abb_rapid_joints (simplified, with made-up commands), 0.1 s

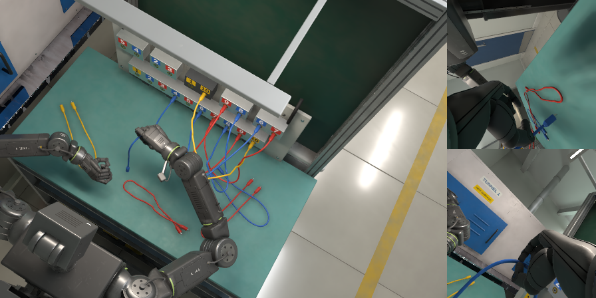R joints 60 30 -48 106 100 -40 -25, 494 64 295, 11 73 -68, 15 67 73, 0, tips 15 30 90, 16 44 92, 5 38 53, -8 36 47, -18 35 43. L joints 39 73 -57 130 -64 37 50, 394 118 115, 65 -56 -52, 69 72 8, 14, tips 14 -21 91, 14 -58 91, 5 -36 62, -8 -34 56, -18 -32 50. Torso joints 657. Base. Camera 16 -312 1710, 38 8 -92, 49 -86 13
T_ROB_R: MoveAbsJ [59.6,29.7,-48.5,105.6,99.7,-39.7,-25.2], v10, fine, tool0;
T_ROB_R: g_MoveTo 0.0;
T_ROB_R: Set_thumb [14.9,30.1,90.2];
T_ROB_R: Set_index [15.8,43.9,92.2];
T_ROB_R: Set_middle [5.5,38.1,52.6];
T_ROB_R: Set_ring [-8.4,36.1,46.9];
T_ROB_R: Set_little [-18.2,35.0,42.8];
T_ROB_L: MoveAbsJ [38.5,72.7,-56.6,129.6,-63.8,37.3,50.0], v10, fine, tool0;
T_ROB_L: g_MoveTo 13.7;
T_ROB_L: Set_thumb [13.7,-20.8,90.7];
T_ROB_L: Set_index [14.1,-57.9,91.4];
T_ROB_L: Set_middle [5.4,-36.3,62.0];
T_ROB_L: Set_ring [-8.3,-34.0,55.9];
T_ROB_L: Set_little [-17.6,-32.4,49.6];
Set_torso [656.7];
Set_base [0.0,0.0,0.0];

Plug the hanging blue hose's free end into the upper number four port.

T_ROB_R: g_MoveTo 0.2;
T_ROB_R: Set_thumb [15.9,37.4,86.4];
T_ROB_R: Set_index [17.8,36.1,87.2];
T_ROB_R: Set_ring [-8.9,35.6,47.3];
T_ROB_R: Set_little [-17.9,35.0,42.8];
T_ROB_L: MoveAbsJ [38.5,72.7,-56.6,129.5,-63.8,37.3,50.0], v10, fine, tool0;
T_ROB_L: g_MoveTo 13.9;
T_ROB_L: Set_thumb [13.4,-20.3,90.3];
T_ROB_L: Set_index [14.1,-58.2,91.4];
T_ROB_L: Set_middle [5.4,-36.4,62.1];
T_ROB_L: Set_ring [-8.3,-34.2,56.3];
T_ROB_L: Set_little [-17.8,-32.8,49.4];
Set_base [0.2,0.0,0.0];
